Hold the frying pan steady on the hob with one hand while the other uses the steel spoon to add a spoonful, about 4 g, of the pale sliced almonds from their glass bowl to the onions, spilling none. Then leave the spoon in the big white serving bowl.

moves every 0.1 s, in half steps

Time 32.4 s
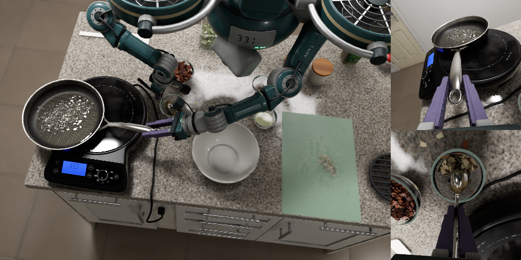C565 R478777414486598514447504415006e443698433 L471752369414551509521520596025e571711388

hold
hold
hold
hold
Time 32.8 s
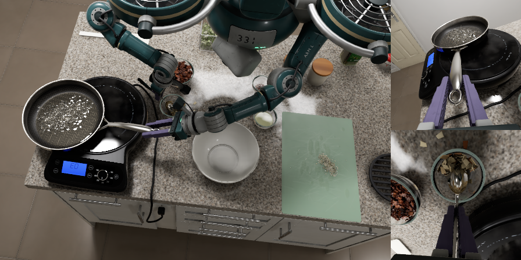C565 R478777414486598514447504415006e443698433 L471752369414551509521520596025e571711388

hold
hold
hold
hold
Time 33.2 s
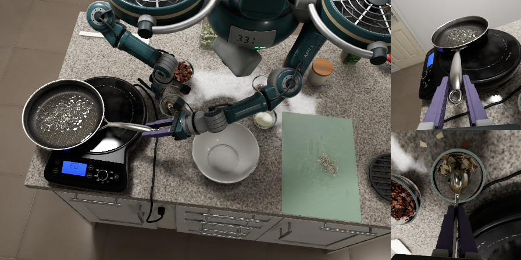C565 R478777414486598514447504415006e443698433 L471752369414551509521520596025e571711388

hold
hold
hold
hold
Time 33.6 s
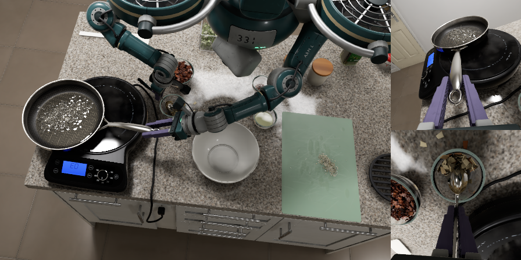C565 R478777414486598514447504415006e443698433 L471752369414551509521520596025e571711388

hold
hold
hold
hold
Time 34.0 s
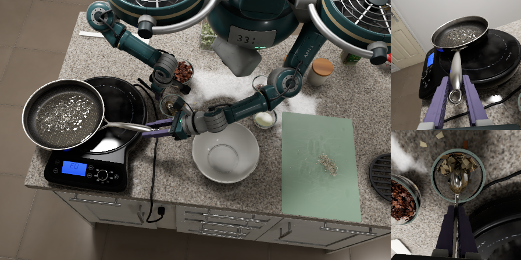C565 R478777414486598514447504415006e443698433 L471752369414551509521520596025e571711388

hold
hold
hold
hold
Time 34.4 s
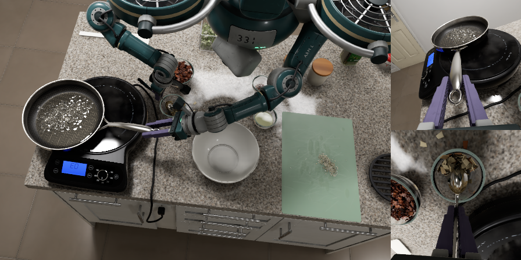C565 R478777414486598514447504415006e443698433 L471752369414551509521520596025e571711388

hold
hold
hold
hold
